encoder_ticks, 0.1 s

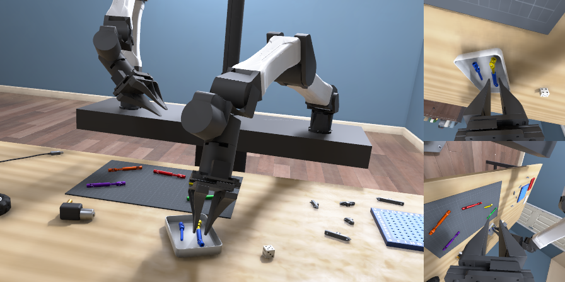R joints 14 -7 141 12 49 32, 297 -107 154, 24 74 -63, -2 65 76, 21. L joints 20 71 39 44 98 39, 619 94 20, 45 -1 -89, -31 93 -17, 18. Camera 1239 241 361, -94 -21 -27, -24 97 7
2207,1967,3658,2187,2605,2417,21,2274,2851,2497,2553,3164,2490,18

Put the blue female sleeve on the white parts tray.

2207,1967,3658,2187,2605,2417,21,2274,2836,2480,2596,3164,2490,24
